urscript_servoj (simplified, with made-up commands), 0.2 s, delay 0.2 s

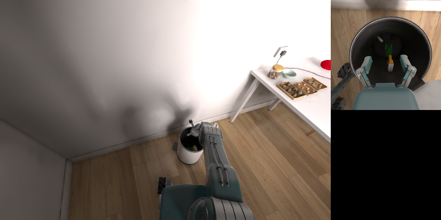R joints 4 107 42 37 17 114, 629 -5 388, 30 15 -94, 47 -88 0, 62. Base. Head 6 52. Camera 18 162 1476, 62 6 -79, 10 -100 0
servoj([0.0661, 1.8700, 0.7372, 0.6435, 0.2943, 1.9861])
rq_move(30)
set_base([0.000, 0.000, 0.0000])
set_head([0.0979, 0.9009])

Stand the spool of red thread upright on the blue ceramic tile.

servoj([0.0676, 1.5719, 1.1264, 0.8838, 0.2271, 1.7359])
set_base([0.000, 0.000, 0.0001])
